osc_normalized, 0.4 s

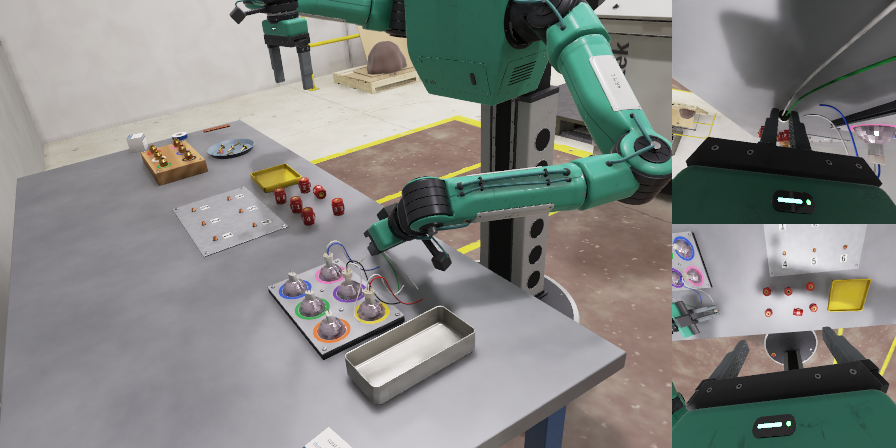R 577 -28 309, 0 0 -100, 0 -100 0, 110. L 591 242 16, -2 -72 -69, 100 -3 0, 16. Camera 1097 952 537, -45 -76 -47, -82 56 -13

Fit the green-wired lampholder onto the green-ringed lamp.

[0.000, 0.000, 0.000, 0.000, 0.000, 0.000, -1.00, 0.006, -0.003, 0.062, 0.015, 0.002, -0.001, 1.00]
